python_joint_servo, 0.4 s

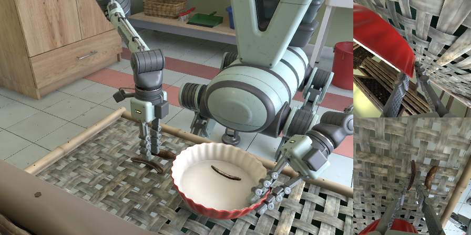R joints 58 34 -81 89 63 -80 -33, 539 -128 409, 0 0 -100, -100 3 0, 24. L joints 9 48 -42 102 16 -20 82, 583 174 425, 76 -41 -51, -8 72 -69, 15. Torso joints 124. Camera 1060 247 896, -74 -43 -52, -50 86 2
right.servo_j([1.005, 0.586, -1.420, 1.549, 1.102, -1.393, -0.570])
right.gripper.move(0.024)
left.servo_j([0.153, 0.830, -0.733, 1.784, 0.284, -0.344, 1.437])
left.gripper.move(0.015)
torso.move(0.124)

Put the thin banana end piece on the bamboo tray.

right.servo_j([1.102, 0.500, -1.379, 1.616, 1.161, -1.549, -0.457])
left.servo_j([0.152, 0.836, -0.733, 1.782, 0.299, -0.323, 1.444])
left.gripper.move(0.000)
